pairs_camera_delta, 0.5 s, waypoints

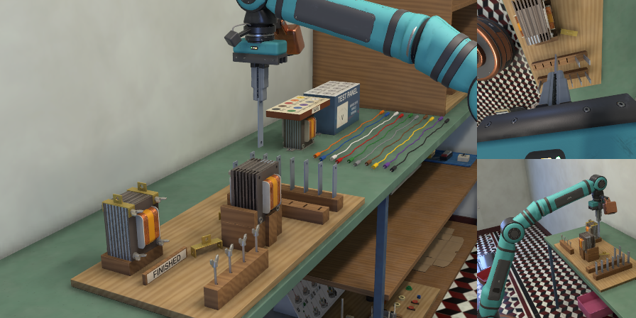R 48 -142 1486, 1 95 30, -86 -14 49, 3. Base. Camera 653, -3 -95 -31

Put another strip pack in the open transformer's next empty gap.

position x=-2 y=+24 z=-52 rotation rx=-1.3 ry=-0.2 rz=+0.9 grip=-3 | base forward=+0 left=+0 turn_left=+0.0
